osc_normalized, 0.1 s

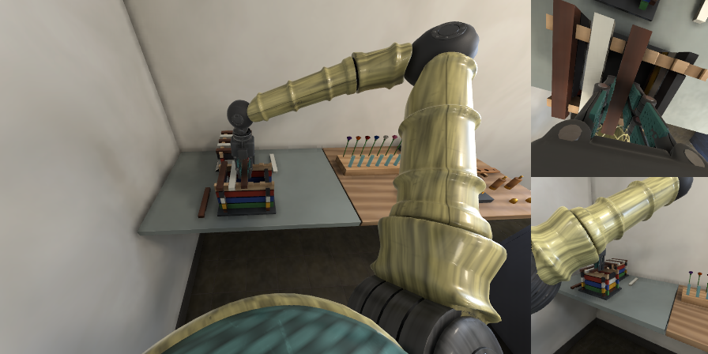R 655 -205 174, 1 3 -100, -39 -92 -3, 24. Base. Head -26 41. Camera 126 -38 624, 68 -33 -66, -44 -90 0

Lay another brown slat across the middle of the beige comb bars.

[0.000, 0.000, -0.018, 0.000, 0.000, 0.000, 0.72, 0.000, 0.000, 0.000, 0.000, 0.000]
